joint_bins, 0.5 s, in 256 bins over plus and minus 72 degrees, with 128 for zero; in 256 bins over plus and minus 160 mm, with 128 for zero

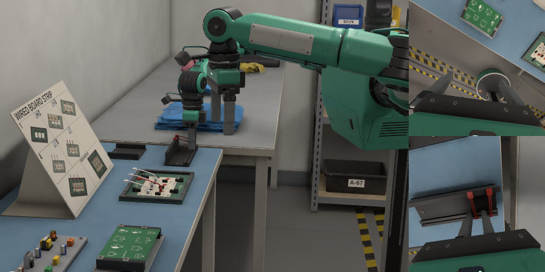R joints 96 63 -111 114 86 -75 70, 510 -335 29, 0 1 -100, -33 -94 0, 22. L joints 124 58 -110 94 -72 98 -146, 582 387 291, 0 0 -100, 0 -100 0, 110. Torso joints 562. Base. Camera 907 1763 653, -20 -94 -27, -98 20 1

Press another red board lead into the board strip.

128 128 128 128 128 129 128 0 128 128 128 128 128 128 128 255 128 128 128 128
